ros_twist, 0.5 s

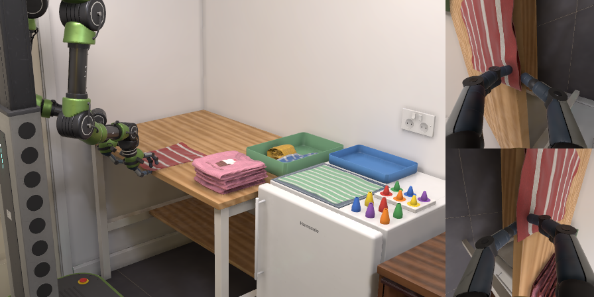R 398 -75 0, 73 18 -66, 64 16 75, 18, tips 0 -5 145, 12 20 147, -12 40 147. L 393 97 0, 73 -18 -66, -64 16 -75, 22, tips 0 9 146, 12 -20 147, -12 -39 147. Base. Camera -856 -2229 956, 57 75 -33, 80 -61 0

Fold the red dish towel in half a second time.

right_twist: {linear: {x: -0.003, y: 0.000, z: -0.003}, angular: {x: 0.00, y: 0.00, z: 0.00}}
right_gripper: {position: 0.010}
right_thumb: {thumb_x: 0.000, thumb_y: 0.000, thumb_z: 0.000}
right_index: {index_x: 0.000, index_y: -0.013, index_z: 0.001}
right_middle: {middle_x: 0.000, middle_y: 0.000, middle_z: 0.000}
left_twist: {linear: {x: -0.001, y: 0.000, z: -0.001}, angular: {x: 0.00, y: 0.00, z: 0.00}}
left_gripper: {position: 0.010}
left_thumb: {thumb_x: 0.000, thumb_y: -0.011, thumb_z: 0.000}
left_index: {index_x: 0.000, index_y: 0.015, index_z: -0.001}
left_middle: {middle_x: 0.000, middle_y: 0.000, middle_z: 0.000}
cmd_vel: {linear: {x: 0.000, y: 0.000}, angular: {z: 0.000}}
